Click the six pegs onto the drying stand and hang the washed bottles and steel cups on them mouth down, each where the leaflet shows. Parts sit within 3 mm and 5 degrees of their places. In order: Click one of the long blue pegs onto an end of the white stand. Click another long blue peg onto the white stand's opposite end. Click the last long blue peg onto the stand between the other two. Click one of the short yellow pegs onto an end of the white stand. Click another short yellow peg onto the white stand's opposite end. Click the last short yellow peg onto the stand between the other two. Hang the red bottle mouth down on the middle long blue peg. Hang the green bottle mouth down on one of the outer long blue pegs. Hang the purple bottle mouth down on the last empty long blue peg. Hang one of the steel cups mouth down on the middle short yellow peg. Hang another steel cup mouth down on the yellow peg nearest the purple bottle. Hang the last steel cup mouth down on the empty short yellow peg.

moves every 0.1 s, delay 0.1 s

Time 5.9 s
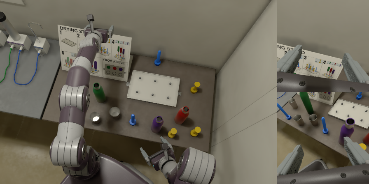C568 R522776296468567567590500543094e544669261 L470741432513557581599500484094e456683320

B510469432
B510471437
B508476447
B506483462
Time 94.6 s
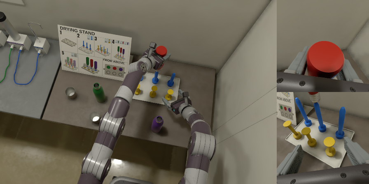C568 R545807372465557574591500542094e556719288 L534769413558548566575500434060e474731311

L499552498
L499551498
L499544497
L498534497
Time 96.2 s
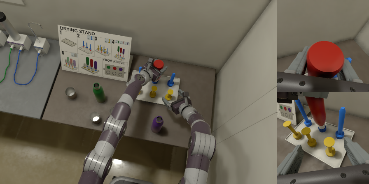C568 R545807372465557574591500543094e556719288 L534798413558548566575500434060e475750312

hold
L498501498
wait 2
L499499498
hold
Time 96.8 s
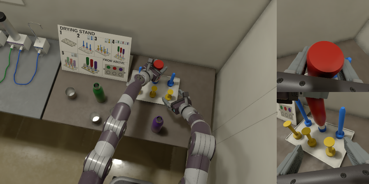C568 R545807372465557574591500542094e556719288 L534798413558547566575500434060e475750312

hold
hold
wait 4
L499499498500500500512
L499500498
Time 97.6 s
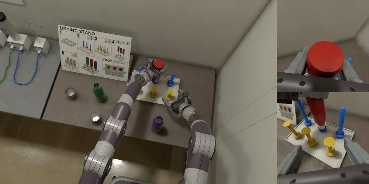C568 R545807372465557574591500542094e556719288 L534798413558548566575500434060e475750312

L499501497
hold
hold
hold
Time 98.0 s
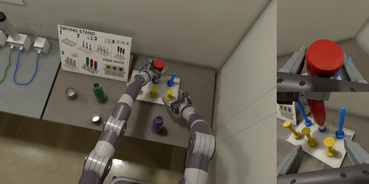C568 R545807372465557574591500543094e556719288 L534798412558548566575500434072e475750312

hold
hold
L497497496
L490493489
L482486479
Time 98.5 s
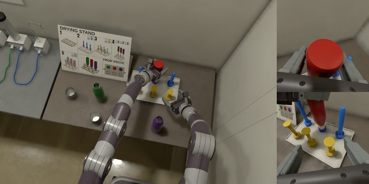C568 R545807372465557574590500543094e556719288 L532797410558547566575500434072e474748311

L474481469498498497500
L468478463495495493500
L466478461490491487500
R498496499 L466479461486487482500
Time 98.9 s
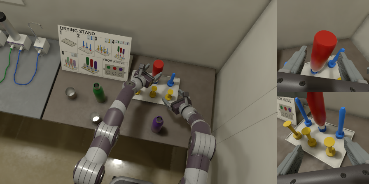C568 R545807372465557574590500543094e556719288 L519788395558545568580483442072e466733298

R491487498501499500500 L465480462484486480500
R482476496502497500500 L464481464484486479500
R470468494503496501500 L461479467484485479500
R459466494504495502500 L459477471484485479500
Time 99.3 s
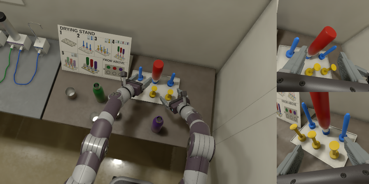C568 R538798371462555574589500546094e553713285 L505781383557544570580453464072e457720284

R452470495504495502500 L458476475484486479500
R448477497503495501500 L457476477484486479500
R445485498503495501500 L456475479484485479500
R444490498503495502500e484499498 L455475480484485479500e484467483
